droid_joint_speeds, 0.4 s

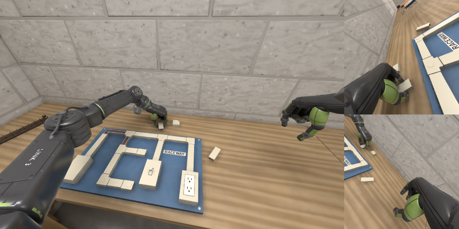R joints 124 73 -98 115 93 -75 27, 443 -292 232, 1 0 -100, 96 29 1, 25, tips 15 19 125, 15 75 125, 6 43 74, -10 40 66, -21 39 59. L joints 85 26 -92 44 126 -63 -67, 637 158 19, 2 -6 -100, -29 95 -6, 13, tips 15 -26 124, 15 -64 126, 6 -43 74, -10 -40 66, -22 -39 60. Torso joints 372. Base. Camera 109 13 495, 79 13 -60, 16 -99 0

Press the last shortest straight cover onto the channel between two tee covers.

[0.00, 0.00, 0.00, 0.00, 0.00, 0.00, 0.00, 0.74, 0.000, 0.000, 0.000, 0.000, 0.000, 0.000, 0.000, 0.000, 0.000, 0.000, 0.000, 0.000, 0.000, 0.000, 0.000, 0.01, 0.00, 0.00, 0.00, 0.00, -0.01, 0.01, 1.00, 0.002, -0.029, -0.007, 0.002, 0.024, -0.006, 0.000, 0.000, -0.011, 0.000, 0.000, -0.011, 0.002, 0.000, -0.010, 0.000, 0.000, 0.000, 0.000]
